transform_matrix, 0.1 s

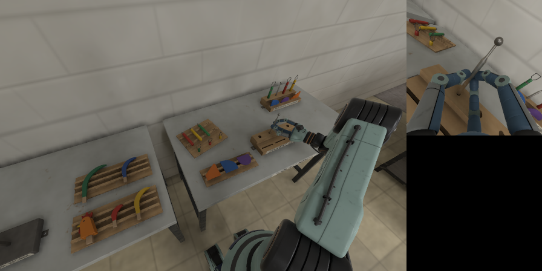R 424 -403 117, 90 43 -12, 43 -90 3, 7, tips 0 -16 147, 8 5 146, -7 4 146. Base. Camera 43 179 720, 59 -26 -76, -40 -91 0
matrix: 0.102 0.433 0.896 0.424 0.077 -0.901 0.427 -0.403 0.992 0.026 -0.125 0.117; gripper: 0.007; thumb: 0.000 -0.016 0.147; index: 0.008 0.005 0.146; middle: -0.007 0.004 0.146
base: 0.000 0.000 0.000

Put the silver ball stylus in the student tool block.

matrix: 0.101 0.432 0.896 0.424 0.077 -0.901 0.426 -0.403 0.992 0.026 -0.125 0.114; gripper: 0.000; thumb: 0.000 -0.010 0.144; index: 0.006 0.001 0.144; middle: -0.006 -0.001 0.144
